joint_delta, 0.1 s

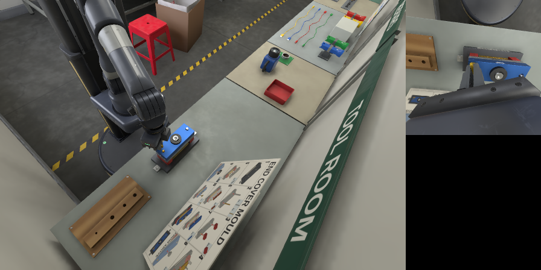R joints 19 17 90 0 73 138, 430 -125 114, 0 1 -100, -38 92 1, 5. Torso joints 356. Base. Camera 711 -314 721, -26 46 -85, 78 62 9

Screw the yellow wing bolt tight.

R499499502496498700495 B500500500
